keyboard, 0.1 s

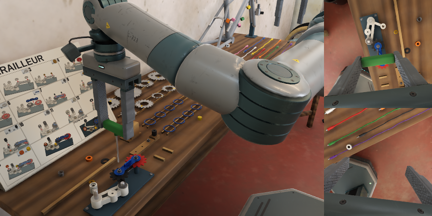R 605 314 1490, 0 100 0, 93 0 37, 128. L -106 362 600, 0 100 0, -78 0 63, 71. Base. Camera 1323, 0 46 89, 100 0 0

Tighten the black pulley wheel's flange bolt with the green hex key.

L> f5 s1 x10
